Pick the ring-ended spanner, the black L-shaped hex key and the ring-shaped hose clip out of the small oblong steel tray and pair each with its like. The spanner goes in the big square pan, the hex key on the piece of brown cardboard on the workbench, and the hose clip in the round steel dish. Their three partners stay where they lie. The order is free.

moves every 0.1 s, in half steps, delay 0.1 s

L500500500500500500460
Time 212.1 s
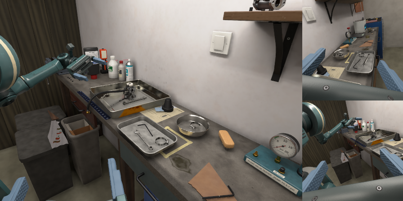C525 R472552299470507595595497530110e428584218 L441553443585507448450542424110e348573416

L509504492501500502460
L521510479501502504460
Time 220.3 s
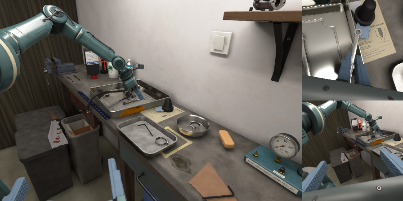C525 R472552299470507595595497530110e428584218 L491593464551585510520500402009e405502440

L491530569500464500500e557502483
L493546559500468500500e552524489
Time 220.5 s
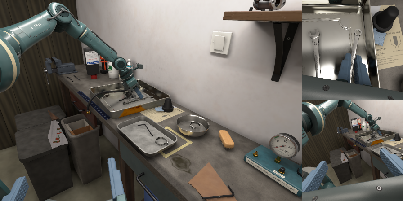C525 R472552299470507595595497530110e428584218 L490595472549586517533500406009e411500438

L494558545503476500500e538540498
L494554527e521540503
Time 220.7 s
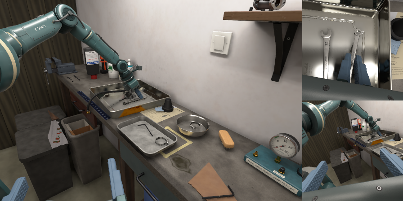C525 R472552299470507595595497530110e427584218 L490601480546586524546500411009e419505436

L498538510500496500500
L500518500
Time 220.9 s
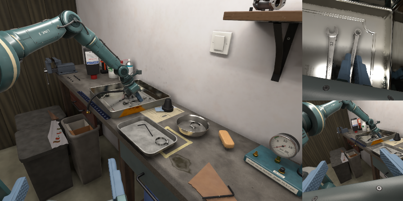C525 R472552299470507595595498530110e428584218 L489606482545585526549501413009e420507437

hold
hold
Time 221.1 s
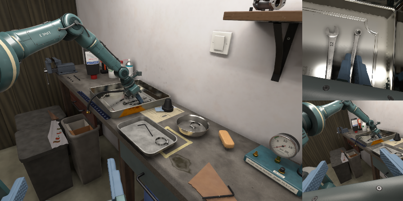C525 R472552298470507595595497530110e428584218 L490607482545585527549501413009e420509437

L497506500498500501510
L497500500498500501509
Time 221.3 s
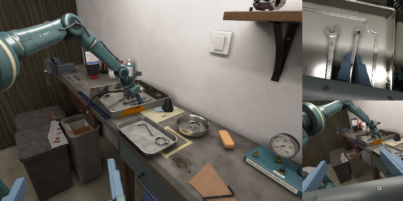C525 R472552299470507595595497530110e428584218 L490607482545585527549501413009e420509437

L497498500
L499494498
